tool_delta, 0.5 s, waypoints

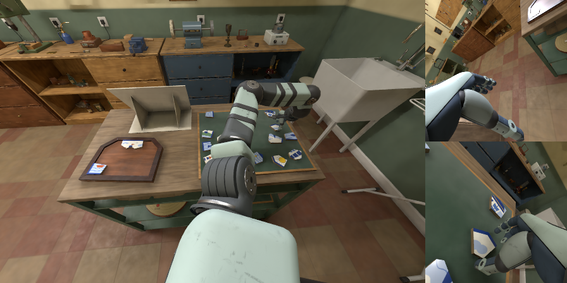R 353 529 554, 0 100 0, 18 0 98, 39, tips 12 4 105, 13 75 105, 6 37 62, -8 34 55. L -459 293 -341, -1 100 0, 70 1 -71, 81, tips 13 10 103, 18 -89 104, 3 -90 105, -11 -90 102. Base. Head -75 50. Camera 568, 0 77 64, 100 0 0

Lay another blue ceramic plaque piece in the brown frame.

R502503513499499500498t500502500i500497500m500500500r500499499 L500500500500500500500 B500500500
